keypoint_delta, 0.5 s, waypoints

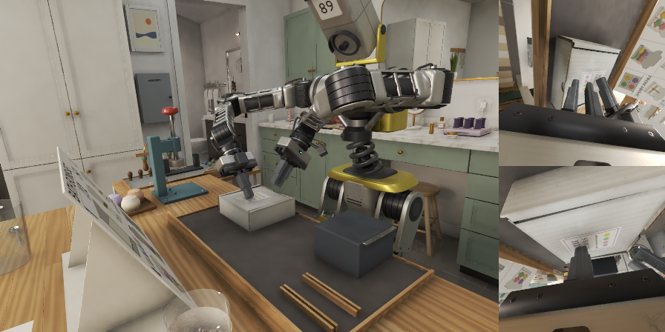R -19 284 779, 33 79 -52, 83 3 56, 0. L 66 264 816, -55 76 -34, -63 -65 -43, 12. Base. Camera 363, -2 25 97, 100 6 0

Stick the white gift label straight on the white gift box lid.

R517503511500501501500500501 L535407364527551559601542613 B500500500
